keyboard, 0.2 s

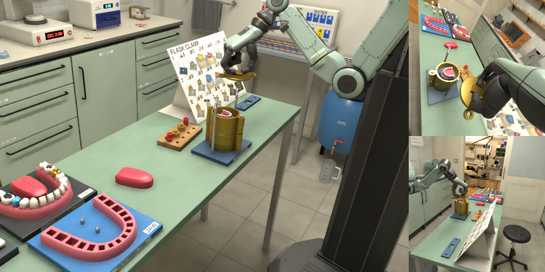R 137 410 1201, 1 100 -3, -98 1 -22, 8, tips 22 36 129, 24 74 131, 8 54 76, -14 52 68. Base. Camera 1489, 3 48 88, 100 -6 0

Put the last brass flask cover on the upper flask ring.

> a8 r7 s20 e8 x8
